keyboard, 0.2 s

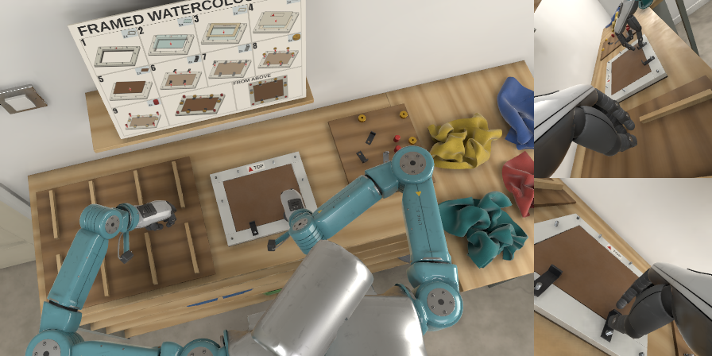R 57 1302 401, 0 100 7, -18 -7 98, 5, tips 15 33 124, 15 62 125, 7 44 69. L -269 1250 351, 0 100 0, -81 0 -58, 6, tips 15 -37 125, 24 -57 125, 6 -57 126. Base. Camera 2159, 0 93 36, 100 0 0

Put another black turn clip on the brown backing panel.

R> r4 middle 0 0 1 L> x1
